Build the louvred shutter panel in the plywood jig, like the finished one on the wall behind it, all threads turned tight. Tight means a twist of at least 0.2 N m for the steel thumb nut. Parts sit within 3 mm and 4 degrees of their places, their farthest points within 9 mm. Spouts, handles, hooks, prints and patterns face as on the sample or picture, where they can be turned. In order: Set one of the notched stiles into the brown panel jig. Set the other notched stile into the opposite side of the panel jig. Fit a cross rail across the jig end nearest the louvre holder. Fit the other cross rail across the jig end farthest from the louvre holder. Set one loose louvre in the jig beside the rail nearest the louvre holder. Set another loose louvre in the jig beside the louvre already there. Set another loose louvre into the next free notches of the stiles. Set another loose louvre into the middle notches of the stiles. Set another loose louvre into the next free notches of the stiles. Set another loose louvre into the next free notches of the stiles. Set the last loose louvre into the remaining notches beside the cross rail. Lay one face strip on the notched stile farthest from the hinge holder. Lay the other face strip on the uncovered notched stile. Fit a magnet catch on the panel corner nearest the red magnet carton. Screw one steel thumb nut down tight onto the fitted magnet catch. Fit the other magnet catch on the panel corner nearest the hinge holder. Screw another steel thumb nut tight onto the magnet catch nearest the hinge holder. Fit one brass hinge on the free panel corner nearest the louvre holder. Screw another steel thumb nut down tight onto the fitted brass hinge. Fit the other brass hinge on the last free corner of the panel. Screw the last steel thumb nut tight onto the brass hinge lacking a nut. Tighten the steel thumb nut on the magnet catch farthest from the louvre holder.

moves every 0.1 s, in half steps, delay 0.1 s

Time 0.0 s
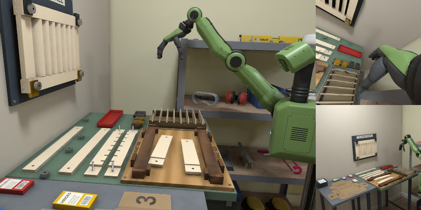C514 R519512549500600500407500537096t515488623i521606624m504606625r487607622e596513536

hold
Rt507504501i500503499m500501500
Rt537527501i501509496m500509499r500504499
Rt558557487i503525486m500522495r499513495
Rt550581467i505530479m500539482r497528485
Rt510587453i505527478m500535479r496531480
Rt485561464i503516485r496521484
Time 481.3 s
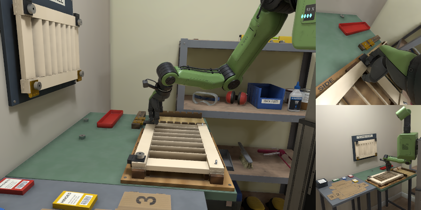C514 R502575489501600493475507597035t515520625i524570625m505570624r490540566e577529496

R468504500m501505502
R470506507i500501500m501507502
R478506516m501509503
R485506520502500501500m501510503
R495506523504504501500m501510503
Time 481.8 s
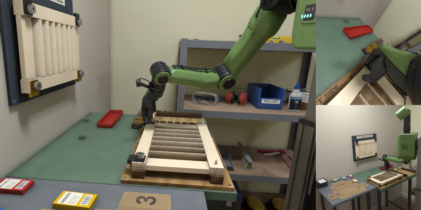C514 R495575491501600493473507596036t515520625i524574625m507569624r490540566e572528494

R504504527504506501500m500508502
R514502521504506499500m500501500
R519500512504506499500m499497499
R523500507m499495499
R523500505502504501500
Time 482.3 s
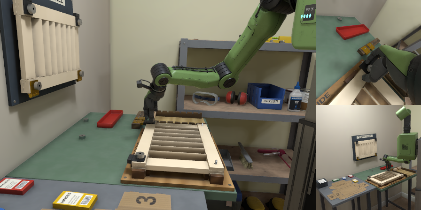C514 R497576496500600497478503597041t515520625i524574625m507578626r490540566e573527497

R526500504502504501500m500495499
R527498502502502501500i500499500m500496499
R528500498503502499500
R525500493i499495500m500500499
R521500486498500499500m500501500
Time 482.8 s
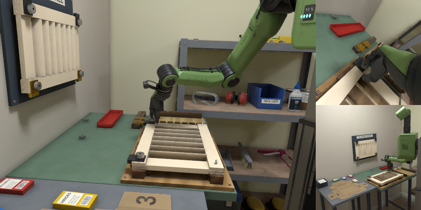C514 R504576497500600499480501598040t515520625i525578626m506572625r490540566e578527500

R514500477496498499500i498493499
R504500474496496499500i499494499
R496498473496494501500
R486498479496494501500
R478500483496496499500i501499500
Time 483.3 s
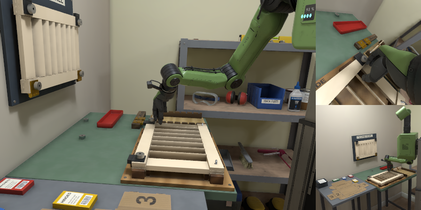C514 R506575492500600496477504597037t515520625i522571625m506573625r490540566e581528499

R473500487496496499500
R471500491497494501500i502503501
R472502495497494501500i502504501
R472502497i501504501
R470502501498496499500i500502500m502506502
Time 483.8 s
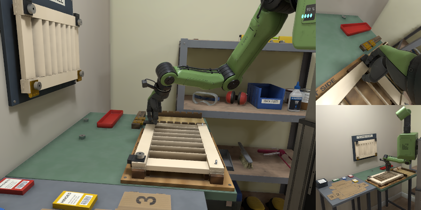C514 R500575489501600493474507596035t515520625i524572625m505568624r490540566e576529496

R470504507m502508503
R476506515502500501500m501509503
R483506522m501510503
R494506525504504501500m501511503
R505504525504506501500
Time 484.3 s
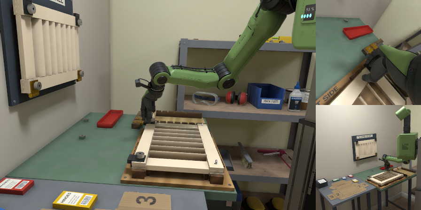C514 R494575492501600494473506596039t515520625i524573625m507574626r490540566e572528495

R513502519504506501500m499500500
R519500512504506499500m499496499
R523500507m499495498
R522500505502504501500
Rm499494498
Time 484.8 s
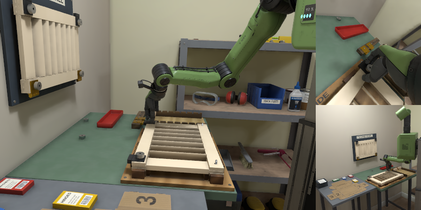C514 R499576496500600497478503597040t515520625i524573625m507577626r490540566e574527498

hold
Ri499499500m500496499
Rm500496499
R503498499
R507498498500500500500
R511500499m500495500
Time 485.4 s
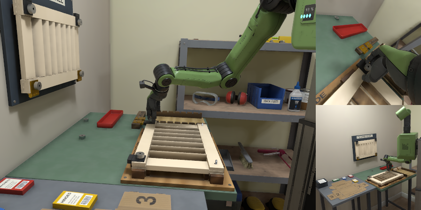C514 R500576497500600497479502598039t515520625i524574626m506574625r490540566e576527499

R513500500i500498500
R515500499501502498500i500497499m500496499
R515500499i499496499
R513500498i499494499m500501500
R514500496500500500500i498493499m500503501
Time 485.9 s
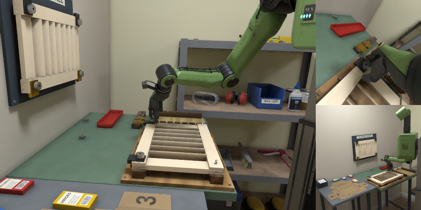C514 R503576497500600498480502598039t515520625i524577626m506570624r490540566e577527500

R513500492i499492499m500503501
R512500489i499491499
R510500489i499491499
R508498488
R506498487498498499500i499491499
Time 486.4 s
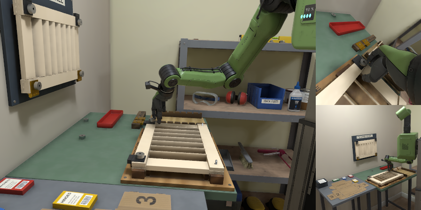C514 R506576496500600498480502598039t515520625i523575625m506573625r490540566e580527500

R500500485i500492499
R496500486497496501500
R496498486497496501500
R496498486i501499500
R494498486498498499500i502501500
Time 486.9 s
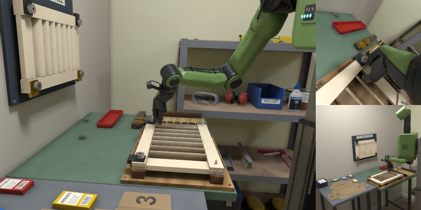C514 R506576493500600496478504597035t515520625i522567625m506573625r490540566e580528499

R491500489498498499500i502503500
R488502492498496499500i502504501
R489502494i501505501
R489500496498498499500i501507501
R487500496i501508501
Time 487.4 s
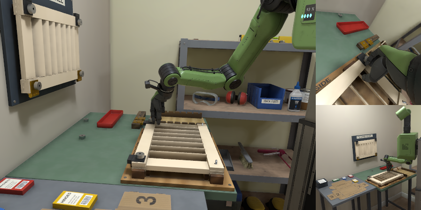C514 R504576490501600494476506597035t515520625i524567625m506573625r490540566e579529497

R487502496497498501500i501509501
R486502498i501509501
R485502500498496499500i501509501
R483504501m501503500
R483504501i501508501
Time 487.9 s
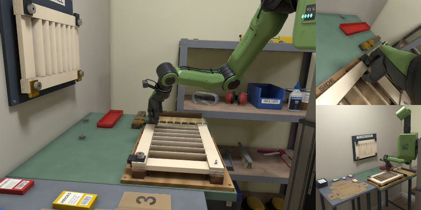C514 R502575489501600493474507596035t515520625i524571625m505569624r490540566e577529496

R483504501497498501500i501507501m501507502
R485504501m501509503
R486504504500498500500i500498500m502510503
R488506505i499495500m502512504
R487506506500498500500m502513504
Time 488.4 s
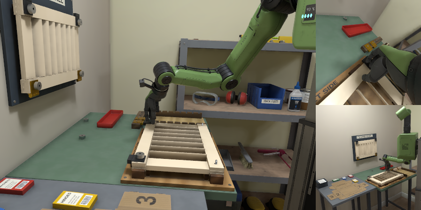C514 R498575489501600493473507596037t515520625i525577626m506567623r490540566e575529495

R487506508m501514504
R486506510m501515504
R491508510m500514503
R496508513m500513502
R500504513502502501500m499508501
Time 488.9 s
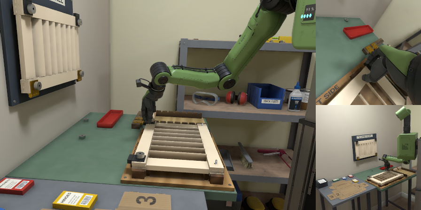C514 R495575491501600493473507596041t515520625i524574626m508579627r490540566e573528495

R503500511502504501500m499502500
R501500511m499494499
R499500510502502501500m499491498
R501500509502502501500m499492498
R506500508503502499500m500493499
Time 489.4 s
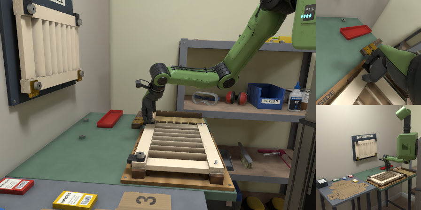C514 R495576494500600495475505597041t515520625i524574626m506578626r490540566e573528496

R511500506503502499500m500494499
R513500504502504501500
R515500505m499495499
R515500505503504499500
R516500503m498494498
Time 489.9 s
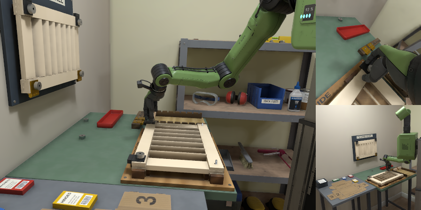C514 R497576496500600496477503597040t515520625i524574626m507576626r490540566e574527497

R515500500m498493498
R513500500502502501500
R513498500m500493498
R513498498i500499499m500493498
R513498498500502500500
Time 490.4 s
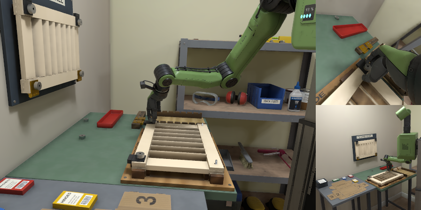C514 R501576497500600498478502598039t515520625i524575626m506573625r490540566e576527499

R513500498
R512500495500502500500m501499500
R514498496i499494499m501503501
R514498494m501505502
R514500494i498491499
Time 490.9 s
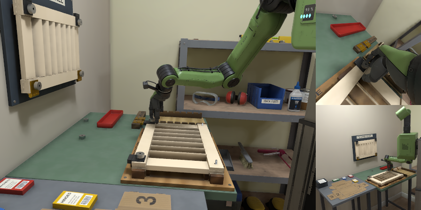C514 R503576497500600498479502598039t515520625i525578625m506570624r490540566e578527500

R513500494i498491499
R509498490i499491499
R504498487498498499500
R503498484i500492500
R501498484498498499500
